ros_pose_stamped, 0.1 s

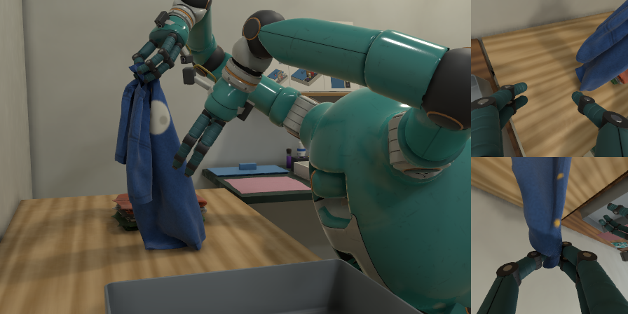R 539 -55 377, 57 45 -69, -62 79 1, 0, tips 0 -9 146, 12 6 147, -12 6 147. L 490 161 234, 40 -40 -83, -49 -85 18, 69, tips 0 44 145, 12 -42 147, -12 -42 147. Base. Camera 686 1007 357, -30 -94 -14, -95 30 0
right_pose: {position: {x: 0.5391, y: -0.0546, z: 0.3766}, orientation: {x: -0.298, y: 0.870, z: 0.131, w: 0.370}}
right_gripper: {position: 0.0000}
right_thumb: {thumb_x: 0.0000, thumb_y: -0.0093, thumb_z: 0.1458}
right_index: {index_x: 0.0115, index_y: 0.0062, index_z: 0.1474}
right_middle: {middle_x: -0.0115, middle_y: 0.0057, middle_z: 0.1468}
left_pose: {position: {x: 0.4896, y: 0.1614, z: 0.2339}, orientation: {x: 0.929, y: -0.224, z: 0.250, w: 0.155}}
left_gripper: {position: 0.0692}
left_thumb: {thumb_x: 0.0000, thumb_y: 0.0439, thumb_z: 0.1454}
left_index: {index_x: 0.0115, index_y: -0.0425, index_z: 0.1466}
left_middle: {middle_x: -0.0115, middle_y: -0.0424, middle_z: 0.1466}
base: {forward: 0.0000, left: 0.0000, turn_left: 0.000}

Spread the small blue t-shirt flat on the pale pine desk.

right_pose: {position: {x: 0.5345, y: -0.0510, z: 0.3888}, orientation: {x: -0.341, y: 0.843, z: 0.168, w: 0.381}}
right_thumb: {thumb_x: 0.0000, thumb_y: 0.0245, thumb_z: 0.1233}
right_index: {index_x: 0.0115, index_y: -0.0218, index_z: 0.1308}
right_middle: {middle_x: -0.0115, middle_y: -0.0202, middle_z: 0.1318}
left_pose: {position: {x: 0.4867, y: 0.1628, z: 0.2426}, orientation: {x: 0.902, y: -0.261, z: 0.292, w: 0.184}}
left_gripper: {position: 0.0698}
left_index: {index_x: 0.0115, index_y: -0.0419, index_z: 0.1466}
left_middle: {middle_x: -0.0115, middle_y: -0.0427, middle_z: 0.1466}
